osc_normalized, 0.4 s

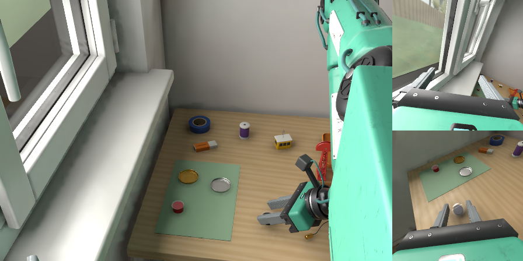R 208 -459 29, 73 -30 -62, -39 -92 0, 42. L 520 17 377, 44 -90 -7, -90 -44 6, 110. Camera 231 270 800, 14 -79 -60, -99 -16 -3

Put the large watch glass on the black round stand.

[-0.145, 0.061, 0.301, 0.000, 0.000, 0.000, 0.23, 0.000, 0.000, 0.000, 0.000, 0.000, 0.000, -1.00]
